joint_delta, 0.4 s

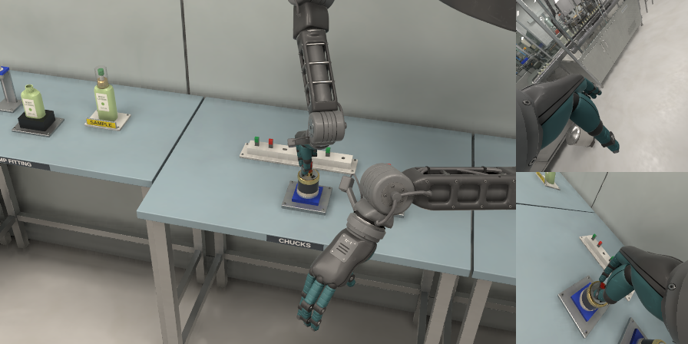R joints 4 49 -66 98 -155 94 -3, 194 -357 116, 0 -2 -100, -50 -87 2, 9, tips 15 29 124, 15 64 125, 7 44 69, -10 40 64. L joints 25 12 -37 83 2 -66 38, 599 95 292, 0 0 -100, -100 0 0, 96, tips 15 12 123, 21 -106 124, 4 -106 125, -13 -107 122. Torso joints 747. Base. Camera 1210 593 1171, -53 -59 -61, -74 67 0

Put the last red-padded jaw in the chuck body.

R489550534547570511550499t500500500i499500500m499500503r500500502 L500500500500500500500500 B500500500
